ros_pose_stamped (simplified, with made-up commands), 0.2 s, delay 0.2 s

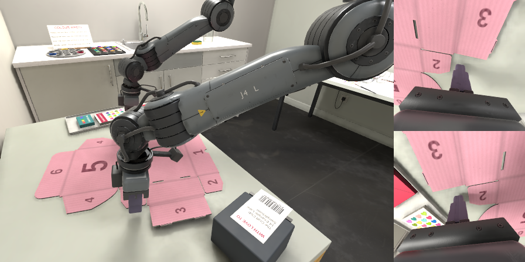R 451 -231 29, 10 1 -99, -5 100 0, 0. L 430 180 29, 11 1 -99, -5 100 0, 0. Base. Camera 379 541 441, -21 -83 -51, -98 22 4
right_pose: {position: {x: 0.4506, y: -0.2308, z: 0.0286}, orientation: {x: -0.024, y: 0.998, z: 0.001, w: 0.051}}
right_gripper: {position: 0.0000}
left_pose: {position: {x: 0.4296, y: 0.1796, z: 0.0294}, orientation: {x: -0.027, y: 0.998, z: 0.001, w: 0.053}}
left_gripper: {position: 0.0000}
base: {forward: 0.0000, left: 0.0000, turn_left: 0.000}

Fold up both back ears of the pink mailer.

right_pose: {position: {x: 0.4509, y: -0.2159, z: 0.0118}, orientation: {x: -0.025, y: 0.998, z: 0.001, w: 0.052}}
right_gripper: {position: 0.0003}
left_pose: {position: {x: 0.4311, y: 0.1647, z: 0.0128}, orientation: {x: -0.027, y: 0.998, z: 0.001, w: 0.054}}
base: {forward: -0.0001, left: 0.0002, turn_left: 0.000}
